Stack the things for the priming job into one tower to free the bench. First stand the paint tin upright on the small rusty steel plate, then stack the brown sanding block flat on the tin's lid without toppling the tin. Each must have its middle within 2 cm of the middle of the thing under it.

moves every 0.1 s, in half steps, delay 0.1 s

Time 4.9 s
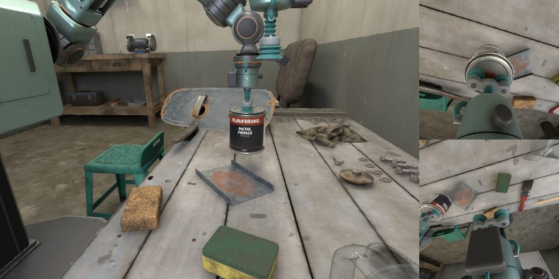C518 R520496339500600500484500401040e441424325 L523530404500600500486500401000e461427423

L456498415
L462504427
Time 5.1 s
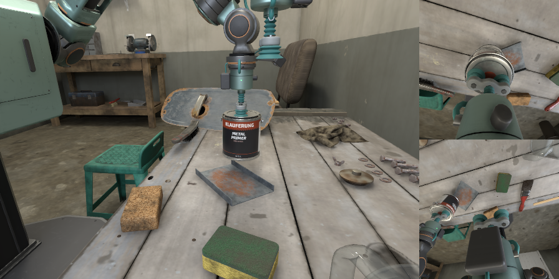C518 R520496339500600500484500401040e441424325 L517530393500600500486500401000e459426418

L470510444
L481516466
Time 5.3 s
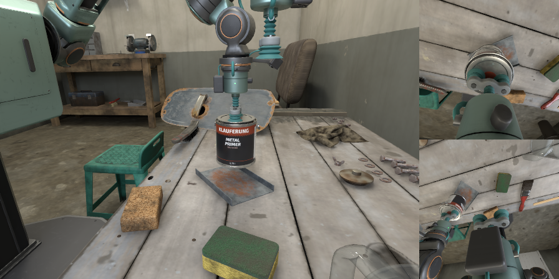C518 R520496339500600500484500401040e441424325 L513531386500600500486500401000e457426414

L490516483
L495510493
